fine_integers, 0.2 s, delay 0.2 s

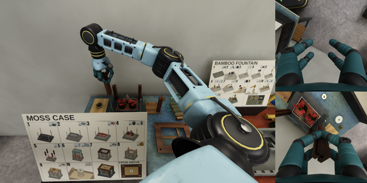R 568 -189 320, 1 -2 -100, -13 99 -2, 0, tips 19 -4 129, 19 5 130, -19 5 130, -19 -6 130. L 444 395 252, 1 0 -100, 10 100 0, 36, tips 19 26 131, 19 -26 131, -19 -26 131, -19 26 131. Base. Head -39 44. Camera 119 -48 657, 56 -45 -70, -62 -78 0
56821,-18917,31982,-2064,31261,-281,0,1931,-394,12945,1857,548,13003,-1857,532,13031,-1857,-589,13029,44415,39491,25150,1529,31326,-35,3560,1876,2562,13118,1857,-2618,13099,-1857,-2608,13133,-1857,2566,13095,0,0,0,-6746,7692

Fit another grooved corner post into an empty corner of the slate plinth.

56879,-18946,31177,-2163,31193,-228,0,1806,966,12189,1957,-1851,11503,-1757,-1970,11428,-1857,1908,11405,44366,39359,25198,1529,31324,-18,3555,1878,2560,13106,1857,-2576,13092,-1857,-2589,13115,-1857,2527,13092,1,0,0,-6740,7691
